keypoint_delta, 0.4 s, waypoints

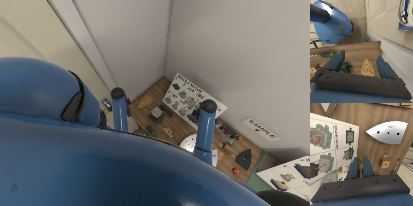R 279 731 239, 1 100 0, -46 0 -89, 16. L -208 746 327, 0 100 0, -47 0 88, 94. Base. Camera 903, 0 89 46, 100 0 0

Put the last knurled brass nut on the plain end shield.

R402493546470499494523499506 L500500500 B500500500
